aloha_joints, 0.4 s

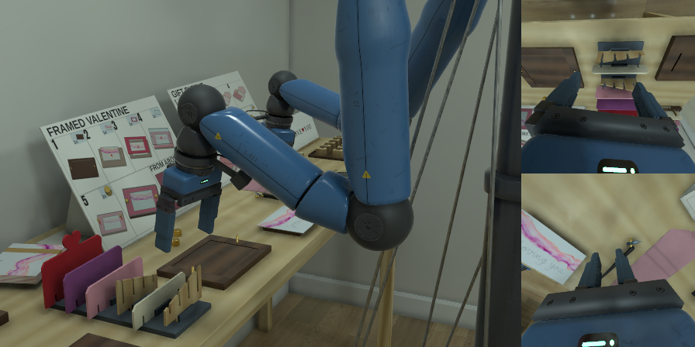R joints 11 23 78 6 -96 106, 591 -292 884, 11 9 -99, 89 -44 6, 28. L joints 11 -13 134 2 -110 -10, 364 260 948, 20 0 -98, 0 100 0, 94. Torso joints 732. Base. Camera -393 1052 1371, 58 -77 -28, -80 -60 0
[0.183, -0.232, 2.346, 0.040, -1.918, -0.168, 1.00, 0.195, 0.405, 1.369, 0.110, -1.681, 1.851, 0.30, 0.732, 0.000, 0.000, 0.000]

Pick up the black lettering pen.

[0.183, -0.231, 2.346, 0.040, -1.918, -0.168, 1.00, 0.241, 0.421, 1.289, 0.098, -1.578, 2.306, 0.30, 0.732, 0.000, 0.000, 0.000]
